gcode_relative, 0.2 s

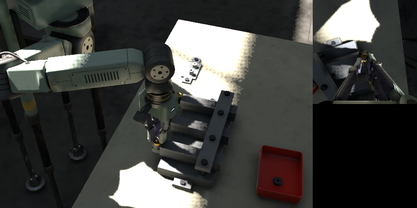R 643 -42 88, 0 1 -100, -99 -12 0, 15. Base. Camera 1134 -553 895, -50 51 -70, 72 70 0

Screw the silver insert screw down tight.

G91 G1 X-2.9 Y-1.4 Z0.5 A0.0 B-0.1 C24.4 S15.5
